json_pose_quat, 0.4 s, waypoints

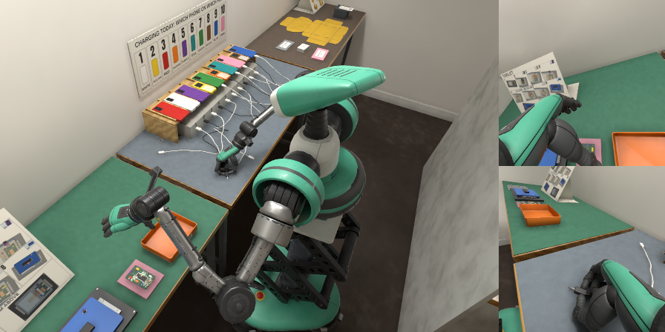R 382 -48 -3, -26 34 -90, 78 62 1, 3, tips 17 34 106, 18 59 108, 6 44 74, -9 40 66, -21 39 59. L 436 428 203, 7 -16 -98, -91 -42 0, 96, tips 15 12 123, 21 -106 124, 4 -106 125, -13 -107 122, -28 -104 102. Base. Camera -66 763 1014, 27 -64 -72, -89 -45 6
{"right": {"position": [0.382, -0.048, -0.003], "rotation": [0.195, -0.425, -0.879, -0.098], "gripper": 0.003, "thumb": [0.017, 0.034, 0.106], "index": [0.018, 0.059, 0.108], "middle": [0.006, 0.044, 0.074], "ring": [-0.009, 0.040, 0.066], "little": [-0.021, 0.039, 0.059]}, "left": {"position": [0.436, 0.428, 0.203], "rotation": [0.049, 0.840, -0.535, 0.074], "gripper": 0.096, "thumb": [0.015, 0.012, 0.123], "index": [0.021, -0.106, 0.124], "middle": [0.004, -0.106, 0.125], "ring": [-0.013, -0.107, 0.122], "little": [-0.028, -0.104, 0.102]}, "base": [0.000, 0.000, 0.000]}

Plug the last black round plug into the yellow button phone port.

{"right": {"position": [0.382, -0.048, -0.008], "gripper": 0.000, "thumb": [0.018, 0.041, 0.102], "index": [0.020, 0.049, 0.103], "middle": [0.006, 0.044, 0.072], "ring": [-0.010, 0.040, 0.064], "little": [-0.021, 0.039, 0.057]}}
